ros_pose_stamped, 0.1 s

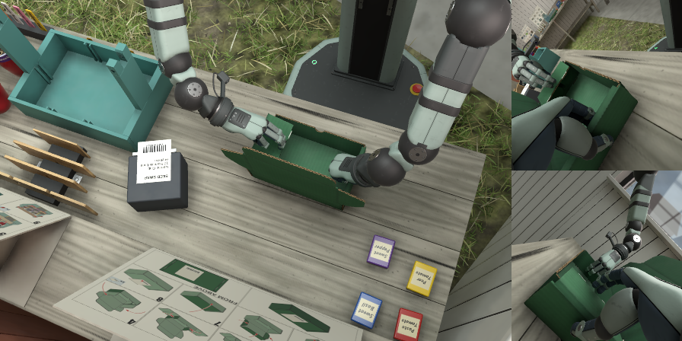R 500 -98 66, 3 40 -91, 7 91 41, 57, tips 13 4 104, 20 74 105, 6 74 105, -9 34 55. L 515 95 32, 3 14 -99, 23 96 15, 4, tips 14 -26 104, 21 -44 105, 5 -42 104, -8 -35 50. Base. Camera 920 149 1111, -30 -22 -93, -36 93 -10
right_pose: {position: {x: 0.5004, y: -0.0985, z: 0.0664}, orientation: {x: 0.040, y: 0.977, z: 0.207, w: 0.007}}
right_gripper: {position: 0.0571}
right_thumb: {thumb_x: 0.0125, thumb_y: 0.0040, thumb_z: 0.1044}
right_index: {index_x: 0.0198, index_y: 0.0738, index_z: 0.1054}
right_middle: {middle_x: 0.0056, middle_y: 0.0736, middle_z: 0.1054}
right_ring: {ring_x: -0.0086, ring_y: 0.0338, ring_z: 0.0554}
left_pose: {position: {x: 0.5150, y: 0.0951, z: 0.0317}, orientation: {x: 0.115, y: 0.991, z: 0.074, w: 0.008}}
left_gripper: {position: 0.0039}
left_thumb: {thumb_x: 0.0142, thumb_y: -0.0265, thumb_z: 0.1042}
left_index: {index_x: 0.0207, index_y: -0.0441, index_z: 0.1054}
left_middle: {middle_x: 0.0054, middle_y: -0.0419, middle_z: 0.1040}
left_ring: {ring_x: -0.0084, ring_y: -0.0354, ring_z: 0.0495}
base: {forward: 0.0000, left: 0.0000, turn_left: 0.000}

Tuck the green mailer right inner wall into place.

right_pose: {position: {x: 0.4996, y: -0.0994, z: 0.0616}, orientation: {x: 0.027, y: 0.985, z: 0.172, w: 0.004}}
right_gripper: {position: 0.0517}
right_thumb: {thumb_x: 0.0125, thumb_y: 0.0049, thumb_z: 0.1046}
right_index: {index_x: 0.0198, index_y: 0.0688, index_z: 0.1054}
right_middle: {middle_x: 0.0056, middle_y: 0.0686, middle_z: 0.1054}
right_ring: {ring_x: -0.0078, ring_y: 0.0338, ring_z: 0.0554}
left_pose: {position: {x: 0.5155, y: 0.0951, z: 0.0302}, orientation: {x: 0.114, y: 0.991, z: 0.073, w: 0.008}}
left_gripper: {position: 0.0000}
left_thumb: {thumb_x: 0.0163, thumb_y: -0.0589, thumb_z: 0.0881}
left_index: {index_x: 0.0154, index_y: -0.0280, index_z: 0.0974}
left_middle: {middle_x: 0.0039, middle_y: -0.0310, middle_z: 0.0979}
left_ring: {ring_x: -0.0084, ring_y: -0.0363, ring_z: 0.0479}
